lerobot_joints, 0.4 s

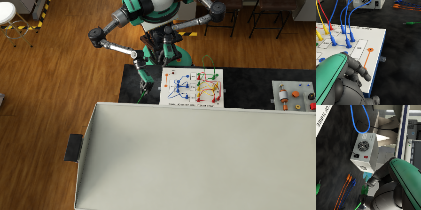R joints 110 71 -85 107 49 -60 -8, 641 -377 218, 45 -63 -63, 82 58 1, 0, tips 15 36 124, 16 58 126, 7 45 63, -10 43 56, -22 41 51. L joints 104 14 -96 119 41 -73 128, 423 -170 85, 3 -53 -85, -100 -5 0, 19, tips 15 -23 125, 15 -70 125, 6 -44 74, -10 -40 66, -21 -39 59. Torso joints 164. Base. Camera 1245 -459 1396, -39 10 -92, 42 90 -8
{"right_j1.pos": 110.0, "right_j2.pos": 71.2, "right_j3.pos": -84.6, "right_j4.pos": 106.7, "right_j5.pos": 49.5, "right_j6.pos": -60.4, "right_j7.pos": -8.4, "right_grip.pos": 0, "right_thumb_x.pos": 15.0, "right_thumb_y.pos": 36.2, "right_thumb_z.pos": 124.4, "right_index_x.pos": 15.7, "right_index_y.pos": 58.0, "right_index_z.pos": 125.9, "right_middle_x.pos": 6.6, "right_middle_y.pos": 44.6, "right_middle_z.pos": 62.8, "right_ring_x.pos": -10.0, "right_ring_y.pos": 43.1, "right_ring_z.pos": 55.7, "right_little_x.pos": -21.9, "right_little_y.pos": 41.5, "right_little_z.pos": 51.2, "left_j1.pos": 104.4, "left_j2.pos": 14.1, "left_j3.pos": -96.0, "left_j4.pos": 118.7, "left_j5.pos": 41.2, "left_j6.pos": -73.4, "left_j7.pos": 128.3, "left_grip.pos": 19, "left_thumb_x.pos": 15.0, "left_thumb_y.pos": -23.2, "left_thumb_z.pos": 124.5, "left_index_x.pos": 15.3, "left_index_y.pos": -70.1, "left_index_z.pos": 125.3, "left_middle_x.pos": 6.3, "left_middle_y.pos": -43.8, "left_middle_z.pos": 74.3, "left_ring_x.pos": -9.5, "left_ring_y.pos": -40.3, "left_ring_z.pos": 65.8, "left_little_x.pos": -20.9, "left_little_y.pos": -38.7, "left_little_z.pos": 59.3, "t1.pos": 163.8, "forward.pos": 0.0, "left.pos": 0.0, "turn_left.pos": 0.0}

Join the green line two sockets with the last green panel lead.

{"right_j1.pos": 118.7, "right_j2.pos": 71.1, "right_j3.pos": -79.1, "right_j4.pos": 115.2, "right_j5.pos": 57.8, "right_j6.pos": -77.0, "right_j7.pos": -6.7, "right_grip.pos": 0, "right_thumb_x.pos": 17.0, "right_thumb_y.pos": 54.3, "right_thumb_z.pos": 118.2, "right_index_x.pos": 18.8, "right_index_y.pos": 39.9, "right_index_z.pos": 118.9, "right_middle_x.pos": 6.5, "right_middle_y.pos": 44.6, "right_middle_z.pos": 62.6, "right_ring_x.pos": -10.1, "right_ring_y.pos": 43.4, "right_ring_z.pos": 55.4, "right_little_x.pos": -21.2, "right_little_y.pos": 40.7, "right_little_z.pos": 51.9, "left_j1.pos": 103.3, "left_j2.pos": 15.2, "left_j3.pos": -96.3, "left_j4.pos": 112.8, "left_j5.pos": 42.5, "left_j6.pos": -64.5, "left_j7.pos": 119.6, "left_grip.pos": 20, "left_thumb_x.pos": 15.2, "left_thumb_y.pos": -23.2, "left_thumb_z.pos": 124.5, "left_index_x.pos": 15.2, "left_index_y.pos": -70.2, "left_index_z.pos": 125.3, "left_middle_x.pos": 6.6, "left_middle_y.pos": -43.0, "left_middle_z.pos": 73.5, "left_ring_x.pos": -9.6, "left_ring_y.pos": -40.3, "left_ring_z.pos": 65.9, "left_little_x.pos": -20.7, "left_little_y.pos": -39.3, "left_little_z.pos": 59.4, "t1.pos": 164.1, "forward.pos": 0.0, "left.pos": 0.0, "turn_left.pos": 0.0}
